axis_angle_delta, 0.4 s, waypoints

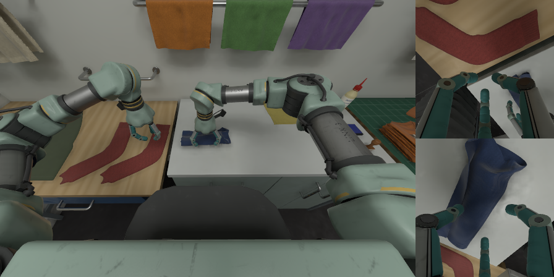R 499 10 464, 4 -1 -100, -100 -6 -4, 85, tips 0 -51 147, 44 25 147, -44 26 147. L 458 231 540, -1 -1 -100, 100 2 -1, 30, tips 0 23 146, 20 -12 147, -20 -11 146. Base. Head 0 52. Camera 102 1 973, 62 0 -79, 0 -100 0

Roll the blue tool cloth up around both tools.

right position: 0.0 0.0 -0.8; gripper: 8.6; thumb: 0.0 0.0 0.0; index: 0.0 0.0 0.0; middle: 0.0 0.0 0.0
left position: 0.0 0.0 0.0; gripper: 3.1; index: 0.1 0.0 0.0; middle: 0.0 0.0 0.0
base: 0.0 0.0 0.0
